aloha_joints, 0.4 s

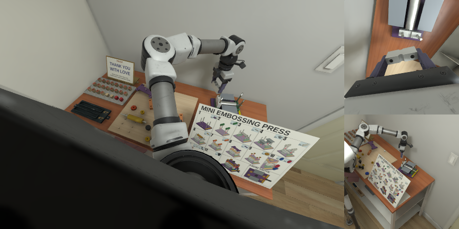R joints -39 109 103 85 70 79 11, 814 -21 169, 0 0 -100, -80 -60 0, 75. Torso joints 682. Base. Head 22 56. Camera 236 27 641, 52 21 -83, 37 -93 0
[-0.686, 1.896, 1.802, 1.489, 1.222, 1.384, 0.200, 0.68, 0.682, 0.000, 0.000, 0.000, 0.383, 0.978]

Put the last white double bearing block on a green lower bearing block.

[-0.461, 1.873, 1.806, 1.369, 1.224, 1.418, 0.327, 0.59, 0.682, 0.000, 0.000, -0.001, 0.383, 0.978]
